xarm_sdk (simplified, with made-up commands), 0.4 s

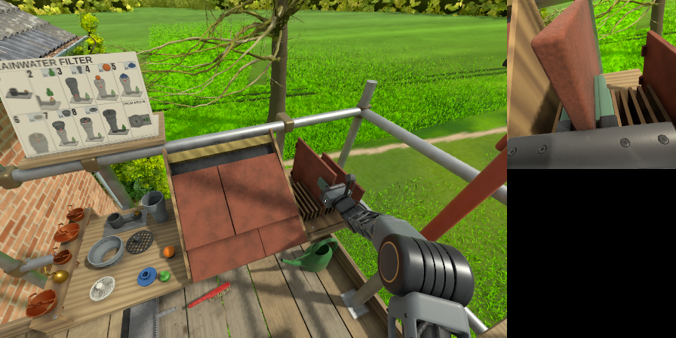R 558 500 169, 32 95 -1, 95 -32 0, 11. Base. Head 52 42. Camera -8 232 737, 47 58 -66, 78 -62 0
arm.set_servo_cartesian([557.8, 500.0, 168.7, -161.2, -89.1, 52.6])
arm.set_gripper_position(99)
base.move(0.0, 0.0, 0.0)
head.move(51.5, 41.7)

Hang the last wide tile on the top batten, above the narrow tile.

arm.set_servo_cartesian([558.1, 500.1, 183.1, -175.0, -86.5, 66.4])
arm.set_gripper_position(0)
base.move(0.1, 0.0, 0.0)
